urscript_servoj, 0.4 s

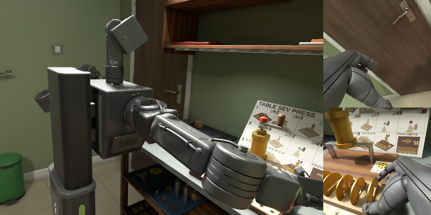R joints 98 101 -115 83 150 -60 -31, 386 -488 900, -4 71 -70, 100 6 0, 32, tips 13 8 105, 13 70 105, 6 37 53, -9 36 47, -18 35 43. L joints 115 130 -84 117 77 -63 10, 293 607 1054, 31 14 -94, -85 -40 -34, 81, tips 13 10 103, 18 -89 104, 3 -90 105, -11 -90 102, -24 -88 86. Torso joints 658. Base. Camera -286 -712 1304, 60 76 -24, 80 -60 6
servoj([1.7187, 1.7601, -2.0120, 1.4527, 2.6265, -1.0387, -0.5472]) # right
rq_move(152) # right
set_thumb([0.013, 0.008, 0.105]) # right
set_index([0.013, 0.070, 0.105]) # right
set_middle([0.006, 0.037, 0.053]) # right
set_ring([-0.009, 0.036, 0.047]) # right
set_little([-0.018, 0.035, 0.043]) # right
servoj([2.0034, 2.2687, -1.4738, 2.0469, 1.3386, -1.0992, 0.1810]) # left
rq_move(0) # left
set_thumb([0.013, 0.010, 0.103]) # left
set_index([0.018, -0.089, 0.104]) # left
set_middle([0.003, -0.090, 0.105]) # left
set_ring([-0.011, -0.090, 0.102]) # left
set_little([-0.024, -0.088, 0.086]) # left
set_torso([0.658])
set_base([0.000, 0.000, 0.0000])

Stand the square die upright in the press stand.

servoj([1.7148, 1.7555, -2.0284, 1.4487, 2.6408, -1.0282, -0.5673]) # right
rq_move(198) # right
set_thumb([0.013, 0.020, 0.104]) # right
set_index([0.013, 0.059, 0.105]) # right
set_little([-0.018, 0.034, 0.043]) # right
set_base([0.000, 0.000, -0.0001])
